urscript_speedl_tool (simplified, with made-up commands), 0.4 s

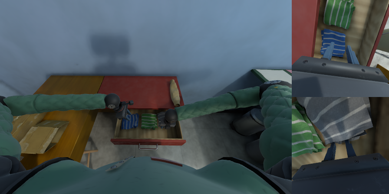R 150 780 295, -8 100 1, 100 8 -4, 31. L -123 650 326, 33 94 0, -1 0 -100, 39. Base. Head 0 52. Camera 1435, 0 79 62, 100 0 0

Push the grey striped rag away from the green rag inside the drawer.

right: speedl(in_tool([0.004, 0.003, -0.003, -0.02, 0.00, -0.06]), a=5)
right: rq_move(173)
left: speedl(in_tool([-0.001, -0.001, 0.000, 0.00, 0.00, 0.00]), a=5)
left: rq_move(164)
set_base([0.000, 0.000, 0.000])
set_head([0.00, 0.00])
